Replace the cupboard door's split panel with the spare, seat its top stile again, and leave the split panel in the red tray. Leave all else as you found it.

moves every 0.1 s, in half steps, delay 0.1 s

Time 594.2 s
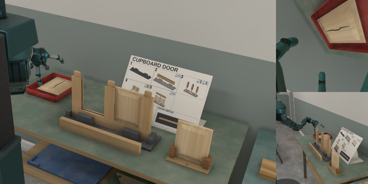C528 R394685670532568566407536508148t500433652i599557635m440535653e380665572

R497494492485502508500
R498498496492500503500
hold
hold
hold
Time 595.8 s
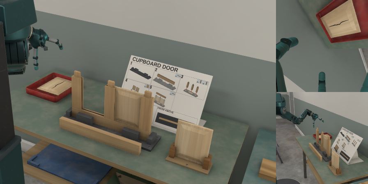C528 R394664668529576558405532505148t500433652i599557634m440535653e380643575

R500456500e500456500
R500458500e500456500
R500458500e500456500
R501458499e500456500
R501462499e501458499
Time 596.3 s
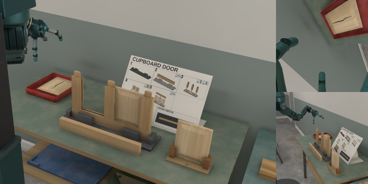C528 R394652668529576558405532505148t500433652i599557634m440535653e380632575

R500474500e501466499
R500488500
hold
hold
hold
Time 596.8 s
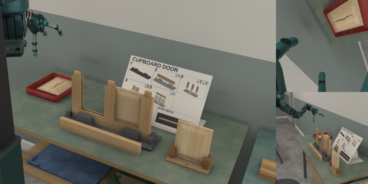C528 R394647668529576558405532505148t500433652i599557634m440535653e380625575

hold
hold
B500500497
B500500491
B500500482
B500500475
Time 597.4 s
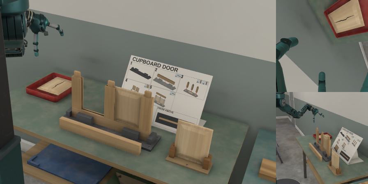C528 R396646668530576557406532506148t500433652i599557634m440535653e381625575

R503500500 B500500468
B500500461
R503500500 B500500454
B500500448
R503500500 B500500442
